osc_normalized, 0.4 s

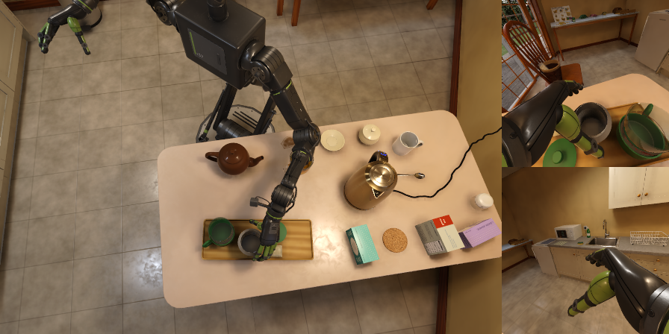R 435 -269 540, 65 41 -63, 70 -64 31, 96, tips 15 -12 123, 21 106 124, 4 106 125, -13 107 122, -28 104 102. L 519 510 136, 39 -34 -85, -73 -68 -6, 96, tips 15 23 117, 21 -115 119, 4 -115 121, -13 -117 116, -28 -112 97. Base. Camera 651 603 1335, -28 -21 -94, -59 81 -1

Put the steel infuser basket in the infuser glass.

[0.000, 0.000, 0.000, 0.000, 0.000, 0.000, -1.00, 0.000, 0.000, 0.000, 0.000, 0.000, 0.000, 0.000, 0.000, 0.000, 0.000, 0.000, 0.000, 0.000, 0.000, 0.000, 0.033, -0.033, -0.143, -0.002, 0.001, 0.013, -0.98, -0.001, -0.033, 0.015, 0.000, 0.080, 0.018, 0.000, 0.087, 0.006, 0.000, 0.075, 0.011, 0.006, 0.050, 0.028, 0.000, 0.000, 0.000]
